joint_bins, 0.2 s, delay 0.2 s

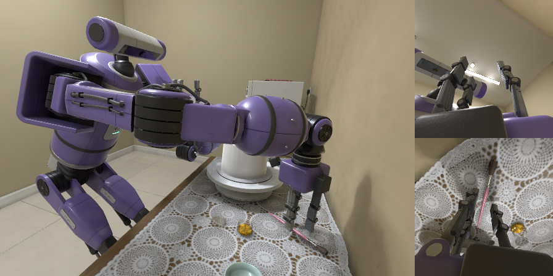R joints 118 45 -80 64 -88 83 -96, 737 -63 38, 0 0 -100, -63 -77 0, 34. L joints 87 60 -88 137 51 100 116, 340 87 367, 0 0 100, 62 78 0, 62. Torso joints 288. Camera 684 -588 391, -35 90 -27, 93 37 3

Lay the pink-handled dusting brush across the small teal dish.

128 128 128 128 128 128 128 0 128 128 128 128 128 128 128 122 128
